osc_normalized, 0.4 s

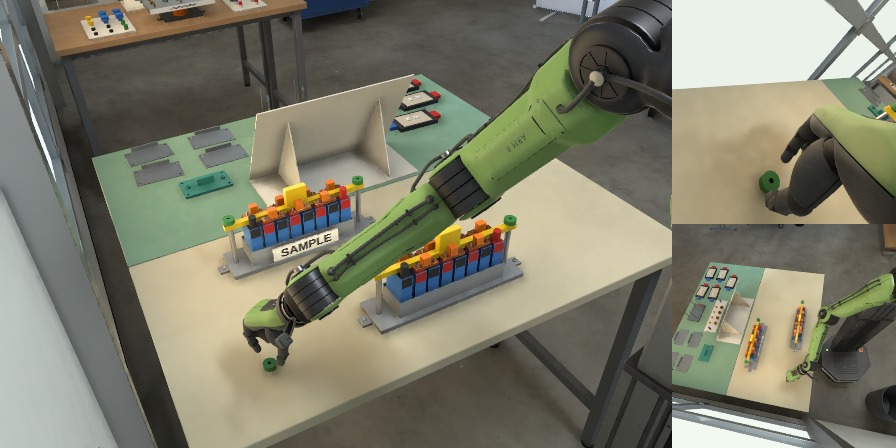R 324 -567 43, 0 -2 -100, 34 -94 2, 23, tips 15 20 125, 15 74 126, 7 44 74, -10 40 66. Base. Camera 627 115 879, -45 -66 -60, -81 59 -4

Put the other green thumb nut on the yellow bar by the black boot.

[0.001, 0.000, -0.151, 0.047, 0.005, 0.004, 0.52, 0.000, 0.000, 0.000, 0.000, 0.000, 0.000, 0.000, 0.000, 0.000, 0.000, 0.000, 0.000, 0.000, 0.000, 0.000]
